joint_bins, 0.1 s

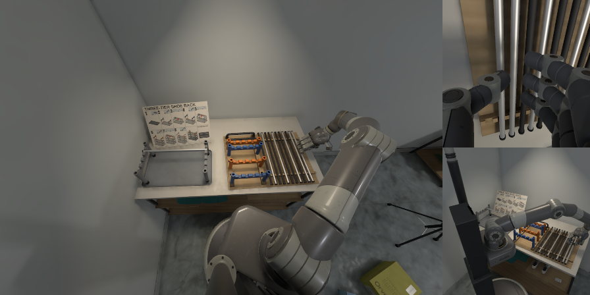R joints 19 70 10 54 -18 82 -157, 722 -99 88, -15 29 -94, -43 84 33, 15, tips 0 -20 176, 30 18 178, 0 18 178, -30 18 178. Torso joints 775. Base. Head 24 57. Camera 5 185 911, 50 23 -83, 41 -91 0

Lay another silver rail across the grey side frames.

128 129 128 126 128 129 127 25 128 128 128 128 128 128 128 128 128 128 128 128 128 128 128 128 128 128
